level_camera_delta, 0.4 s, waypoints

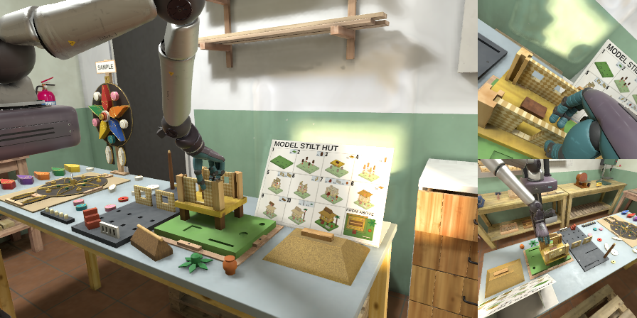R -107 306 970, 0 100 4, 63 -3 78, 25, tips 15 27 124, 24 67 125, 7 67 125, -10 40 65, -22 39 60. Base. Camera 455, -1 23 97, 100 4 0

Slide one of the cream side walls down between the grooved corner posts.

R491458508500500500501t500499500i500500500m500501500r500500501l500500500 B499500500
